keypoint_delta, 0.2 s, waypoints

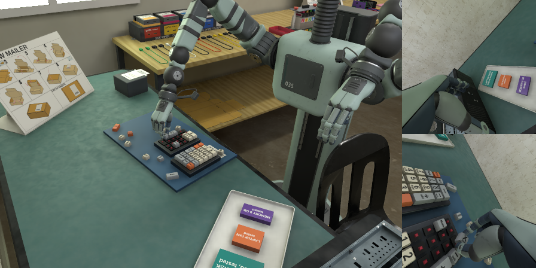R -116 618 944, 1 100 1, -44 1 -90, 8, tips 12 24 104, 13 51 105, 5 37 58, -8 35 51. L 299 377 609, 0 100 0, 74 0 67, 81, tips 13 10 103, 18 -89 104, 3 -89 105, -11 -90 102. Base. Camera 686, 1 55 84, 100 -2 0

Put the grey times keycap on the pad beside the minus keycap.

R511502508499500490497500510t500505499i500495498m500500500r500500501 L500500500 B500500500
